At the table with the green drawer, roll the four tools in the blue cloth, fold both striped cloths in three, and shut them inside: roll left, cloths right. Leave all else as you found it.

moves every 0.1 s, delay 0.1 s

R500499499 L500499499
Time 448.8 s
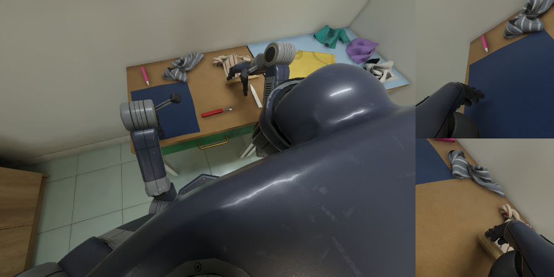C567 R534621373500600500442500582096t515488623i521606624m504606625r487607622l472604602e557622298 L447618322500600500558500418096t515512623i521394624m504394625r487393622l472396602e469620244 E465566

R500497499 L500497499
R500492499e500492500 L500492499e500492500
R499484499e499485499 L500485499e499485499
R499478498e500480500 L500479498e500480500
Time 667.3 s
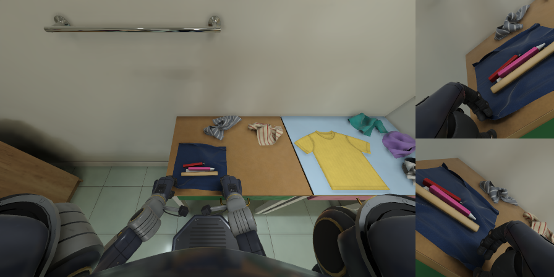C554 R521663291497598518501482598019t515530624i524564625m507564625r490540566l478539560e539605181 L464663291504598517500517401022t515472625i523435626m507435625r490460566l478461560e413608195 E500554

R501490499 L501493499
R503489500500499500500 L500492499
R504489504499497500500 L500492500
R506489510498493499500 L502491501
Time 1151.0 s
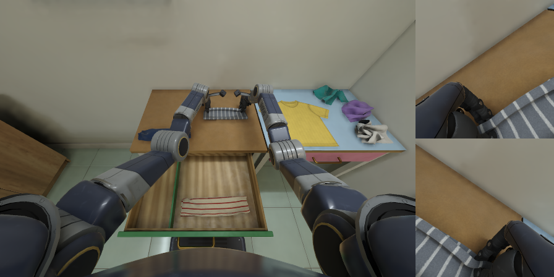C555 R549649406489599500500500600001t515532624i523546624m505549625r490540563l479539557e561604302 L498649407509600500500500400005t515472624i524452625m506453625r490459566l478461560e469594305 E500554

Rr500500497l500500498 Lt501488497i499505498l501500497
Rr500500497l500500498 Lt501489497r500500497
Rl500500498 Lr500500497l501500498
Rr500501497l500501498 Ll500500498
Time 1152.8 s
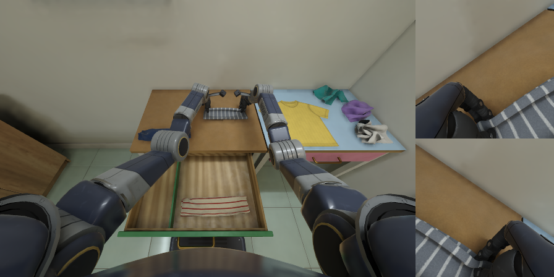C555 R549649406489599500500500600001t515532624i523546624m506549625r490543556l478541551e561604302 L498649407509600500500500400001t515469624i524452625m506453625r490457556l478459551e469594305 E500554

R500498498499500500500 L499500497499500500500
R500495497498500500500 L499497496
R500492497 L499493496498500500500
R500490496499500500500 L499491496
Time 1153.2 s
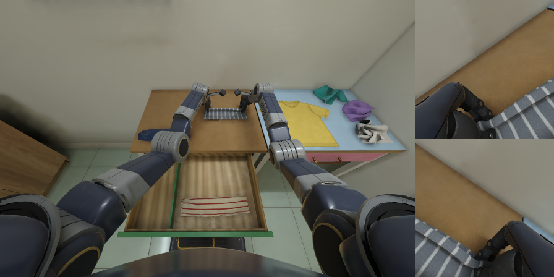C555 R549648405489599499500502600000t515533624i523547625m506548624r490543556l478541551e561604302 L498649405509600499500499400001t515469624i524453625m506453625r490457556l478459551e469595304 E500554

R500490495499500500500 L499489495499500500500
R500490495498500499500 L500490494499501500500
R499490494 L499489493498501500500
R499489493499499500500 L499490492
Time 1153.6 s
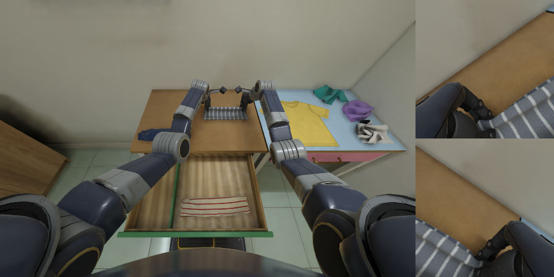C555 R549645404489599497500503600000t515533624i523547625m506548624r490543556l478541551e562603302 L498645404509600497500497400000t515468624i524453625m506453625r490457556l478459551e470595304 E500554

R500489491 L499490491499500500500
R500489491498500500500 L499490491499500500500
R500490492 L499489491499500500500
R500490493499500500500 L499490492
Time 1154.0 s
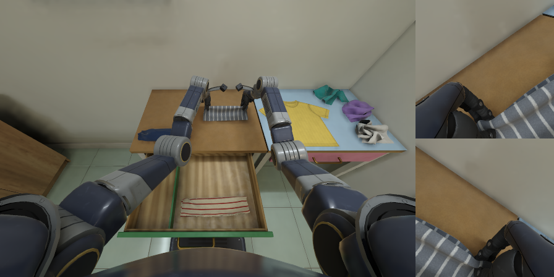C555 R549640400490599494500506600000t515533624i523547625m506548624r490543556l478541551e563604301 L498640401509599495499495400000t515468624i524453625m506453625r490457556l478459551e471597302 E500554

R499493494 L499493494499500499500
R499496496 L500496496
L500498498499500500500
hold
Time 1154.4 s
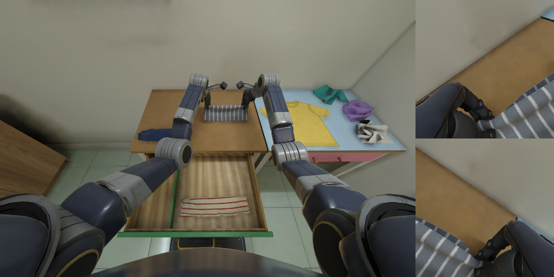C555 R549637398489599494500507600000t515533624i523547625m506548624r490543556l478541551e563605301 L498637399510599494499494400000t515468624i524453625m506453625r490457556l478459551e471599301 E500554

R499498499
R499498499
L499499498
hold
